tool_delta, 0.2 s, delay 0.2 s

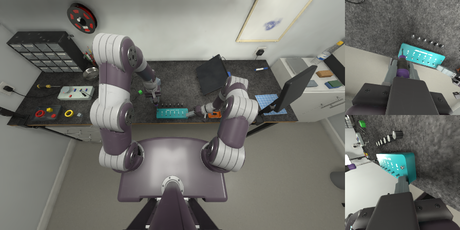R 119 809 394, -81 59 -1, 59 81 2, 0. L -118 656 430, 1 100 1, 99 -1 13, 30. Base. Head 0 64. Camera 856, 0 90 44, 100 0 0

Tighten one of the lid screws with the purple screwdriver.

R500505504498500500500 L501501506501500606471 B500500500
